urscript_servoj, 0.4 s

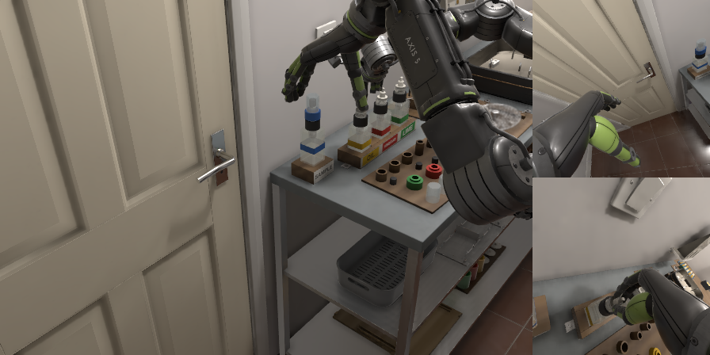R joints 106 19 -112 73 -108 94 -66, 613 -190 170, 4 -5 -100, 48 -88 6, 8, tips 16 36 124, 24 60 125, 6 59 125, -10 43 56, -22 41 51. L joints 131 60 -86 91 92 -98 31, 462 339 442, 0 0 -100, -100 0 0, 96, tips 15 12 123, 21 -106 124, 4 -106 125, -13 -107 122, -28 -104 102. Torso joints 458. Base. Camera 104 1101 831, 45 -71 -54, -85 -52 -4
servoj([1.8442, 0.3297, -1.9592, 1.2743, -1.8869, 1.6372, -1.1603]) # right
rq_move(233) # right
set_thumb([0.016, 0.036, 0.124]) # right
set_index([0.024, 0.060, 0.125]) # right
set_middle([0.006, 0.059, 0.125]) # right
set_ring([-0.010, 0.043, 0.056]) # right
set_little([-0.022, 0.041, 0.051]) # right
servoj([2.2868, 1.0513, -1.4989, 1.5859, 1.6094, -1.7025, 0.5411]) # left
rq_move(0) # left
set_thumb([0.015, 0.012, 0.123]) # left
set_index([0.021, -0.106, 0.124]) # left
set_middle([0.004, -0.106, 0.125]) # left
set_ring([-0.013, -0.107, 0.122]) # left
set_little([-0.028, -0.104, 0.102]) # left
set_torso([0.458])
set_base([0.000, 0.000, 0.0000])

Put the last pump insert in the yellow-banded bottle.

servoj([1.8439, 0.3291, -1.9591, 1.2733, -1.8869, 1.6369, -1.1610]) # right
rq_move(204) # right
set_thumb([0.016, 0.030, 0.125]) # right
set_index([0.024, 0.066, 0.125]) # right
set_middle([0.006, 0.064, 0.125]) # right
set_ring([-0.011, 0.043, 0.057]) # right
set_base([0.000, 0.000, -0.0001])
